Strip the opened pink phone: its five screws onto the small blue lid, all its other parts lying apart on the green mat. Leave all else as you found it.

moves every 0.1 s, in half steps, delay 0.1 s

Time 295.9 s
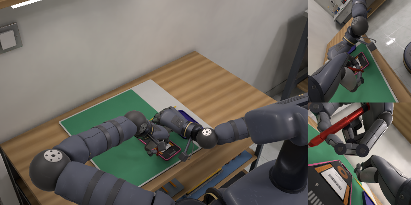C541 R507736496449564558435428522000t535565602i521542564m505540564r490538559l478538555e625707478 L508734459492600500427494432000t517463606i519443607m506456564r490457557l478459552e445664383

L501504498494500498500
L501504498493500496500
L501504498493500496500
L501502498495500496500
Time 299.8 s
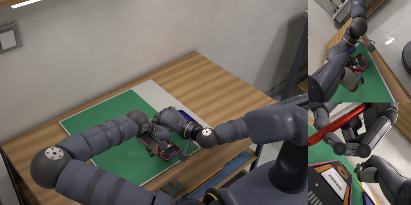C541 R507736496449564558435428522000t535565602i521542564m505540564r490538559l478538555e625707478 L509734458491600499427493432000t518463606i519443607m506456567r490459560l478459554e446662384

hold
L500508497
hold
L501508496497500500500
hold
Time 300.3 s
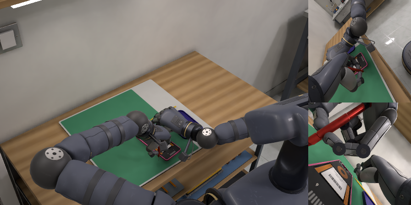C541 R507736496449564558435428522000t535565602i521542564m505540564r490538559l478538555e625707478 L509734458491600499427493432000t517463606i519443607m506456567r490459560l478459554e446663384

L503508497497500497500
hold
hold
hold
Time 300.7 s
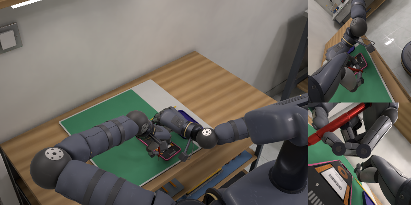C541 R506736496449564558435428522000t535565602i521542564m505540564r490538559l478538555e625707478 L509734457492600498427493432000t517463606i519443607m506456567r490459560l478459554e446663384

hold
hold
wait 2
L501508496
hold
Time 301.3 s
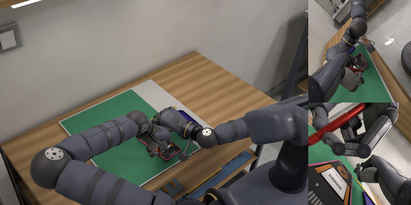C541 R507736496449564558435428522000t535565602i521542564m505540564r490538559l478538555e625707478 L509734457492600498427493432000t517463606i519443607m506456567r490459560l478459554e446663384

hold
L501506498497500500500
hold
hold
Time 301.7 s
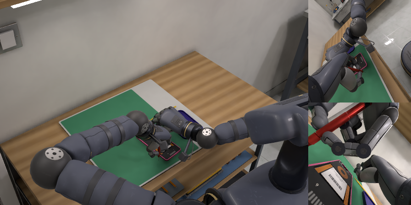C541 R507736496449564558435428522000t535565602i521542564m505540564r490538559l478538555e625707478 L509734457492600498427492432000t517463606i518443608m506456567r490459560l478459554e446663384

L500508497498500499500
hold
hold
hold
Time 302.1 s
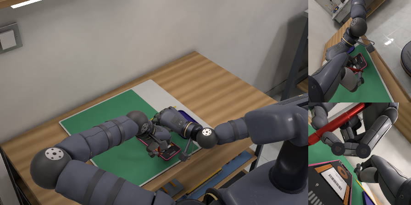C541 R507736496449564558435428522000t535565602i521542564m505540564r490538559l478538555e625707478 L509734457492600498427493432000t517463606i518443608m506456567r490459560l478459554e446663384

hold
hold
L503504497t502495498i501503499
Lm500500499r499499499l500500499
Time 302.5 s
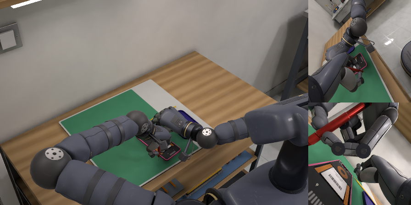C541 R507736496449564558435428522000t535565602i521542564m505540564r490538559l478538555e625707478 L509734457492600498427493432000t517463606i518443608m506456567r490459560l478459554e446663384

L500502497t502495497m500500498r499499498l500500498
L498500499m500500497
L499498502497500500500i500504498r500499498
L499494502497500503500m500499498l501499499
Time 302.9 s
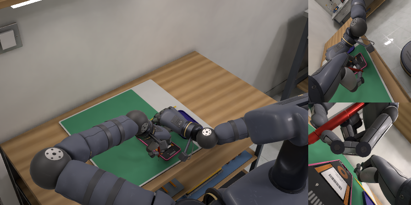C541 R506736496449564558435428522000t535565602i521542564m505540564r490538559l478538555e625707478 L509734457492600497427492432000t518463606i519443608m506456565r490458558l478459552e445663384

L499490502
L500488500
L500488500
L500488500
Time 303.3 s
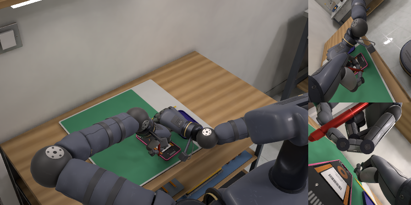C541 R507736496449564558435428522000t535565602i521542564m505540564r490538559l478538555e625707478 L509732457490599496427490432000t518463606i518443608m506455564r490457557l479458552e446662385

L500490500
L500492500
hold
L500498500
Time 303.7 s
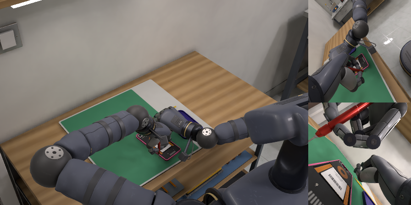C541 R507736496449564558435428522000t535565602i521542564m505540564r490538559l478538555e625707478 L509730457491599496427491432000t518463606i518443608m506455564r490457557l479458552e446661384

hold
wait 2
L504498501500506500500
L507498504499516502500
L511496506499526502500
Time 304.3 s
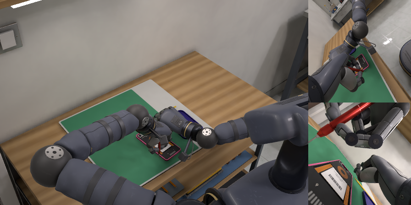C541 R506736496449564558435428522000t535565602i521542564m505540564r490538559l478538555e625707478 L509730457490599496425490435000t518463606i518443608m506455564r490457557l479458552e446661384

L512496507500534500500
L514498511500542500500e508510528
L514500511500546500500
L517500511500546500500
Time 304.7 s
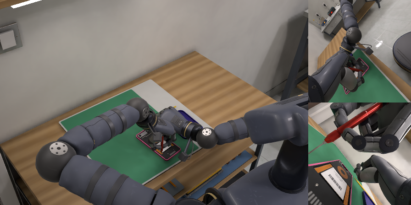C541 R506736496449564558435428522000t535565602i521542564m505540564r490538559l478538555e625707478 L512729460489599499410490458000t518463606i518443608m506455564r490457557l479458552e447663389

L517500511500548500500
L517500511500548500500
L517502511500546500500e521508538
L514504509500542500500t500496498
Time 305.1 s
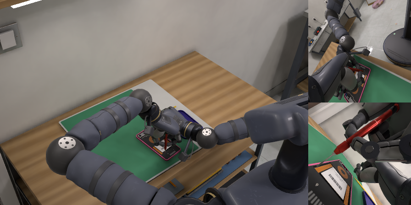C541 R506736496449564558435428522000t535565602i521542564m505540564r490538559l478538555e625707478 L515730462490599503401490492000t518463606i518443608m506455564r490457557l479458552e451668398

L512502507500534500500
L509502505500524500500
L506502502500516500500
L503502503
